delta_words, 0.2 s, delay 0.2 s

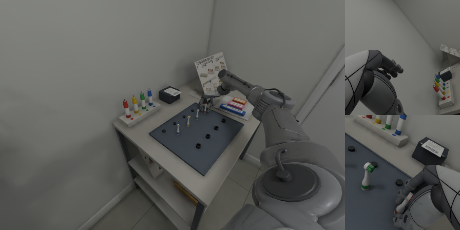R 215 526 747, -13 97 -19, -87 -2 50, 16, tips 16 33 134, 26 65 136, 7 65 135, -11 44 71. L -460 187 221, 21 75 62, -29 66 -70, 104, tips 9 10 133, 25 -112 135, 6 -113 135, -11 -113 131. Base. Head -32 37. Camera 557, 0 61 80, 100 0 0

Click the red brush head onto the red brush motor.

R right 0 close 16t501507501i500490500m500492500r500500500 L right 0t500500500i500500500m500500500 B500500500 E500500
